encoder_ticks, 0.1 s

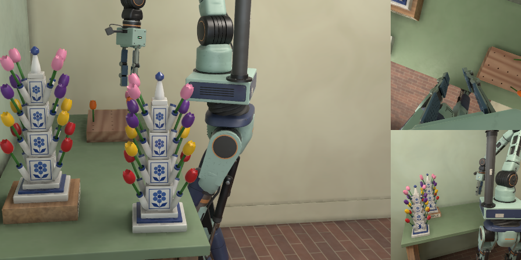R joints 59 24 89 140 -28 38 -4, 306 149 268, 2 15 -99, 83 -56 -7, 42. Torso joints 425. Base. Camera -264 1878 643, 18 -94 -29, -98 -19 3
2717,2318,3066,3635,1730,2482,1999,42,425,0,0,2048

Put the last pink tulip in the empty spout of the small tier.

2792,2337,3045,3630,1693,2504,1957,42,425,0,0,2048
